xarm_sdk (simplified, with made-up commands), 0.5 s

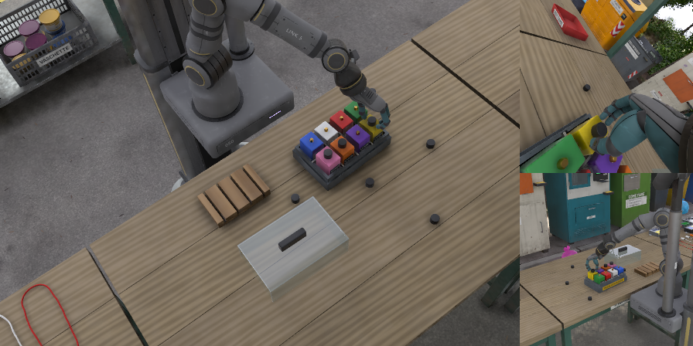R 424 250 102, 0 -1 -100, 94 34 0, 32, tips 12 17 104, 20 61 105, 5 61 105. Base. Camera 1025 -375 1285, -47 23 -85, 57 81 -10
arm.set_servo_cartesian([423.8, 250.2, 101.9, 179.9, 0.5, 110.0])
arm.set_gripper_position(335)
arm.move_thumb(12.5, 17.0, 104.2)
arm.move_index(20.2, 61.5, 105.1)
arm.move_middle(5.0, 61.2, 105.2)
base.move(0.0, 0.0, 0.0)

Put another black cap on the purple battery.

arm.set_servo_cartesian([510.7, 240.9, 137.5, 177.3, 0.3, 109.9])
arm.set_gripper_position(333)
arm.move_thumb(12.6, 17.1, 104.2)
arm.move_index(20.1, 61.7, 105.1)
arm.move_middle(5.0, 60.8, 105.2)
base.move(0.0, 0.1, 0.0)
